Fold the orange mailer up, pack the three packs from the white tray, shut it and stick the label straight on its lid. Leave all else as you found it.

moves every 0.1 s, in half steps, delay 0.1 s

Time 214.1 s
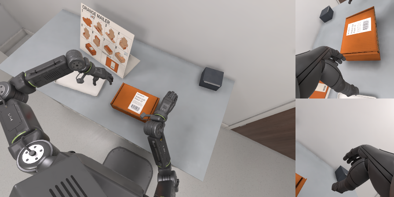C567 R531676324533574558537433564060t512503605i518576605m503576605r490576602l477577591e530702224 L443675346484598491404482479070t513502604i517419605m503419605r489419602l477422590e365635308

done
